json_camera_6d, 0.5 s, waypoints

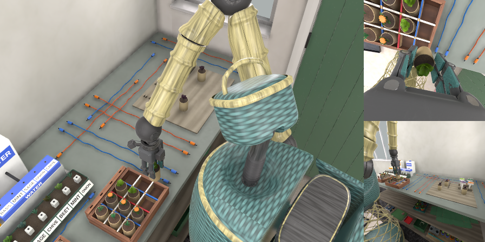R -108 176 1276, 0 66 75, 51 -65 57, 44. Base. Camera 2060, 1 -67 -75
{"arm": {"position": [-0.108, 0.176, 1.276], "rotation": [-0.863, -0.378, 0.336, 0.506, -0.649, 0.568], "gripper": 0.044}, "base": [0.000, 0.000, 0.000]}

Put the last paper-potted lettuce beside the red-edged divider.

{"arm": {"position": [-0.141, 0.260, 1.266], "rotation": [-0.867, -0.374, 0.329, 0.498, -0.643, 0.582], "gripper": 0.042}, "base": [0.000, 0.000, 0.000]}
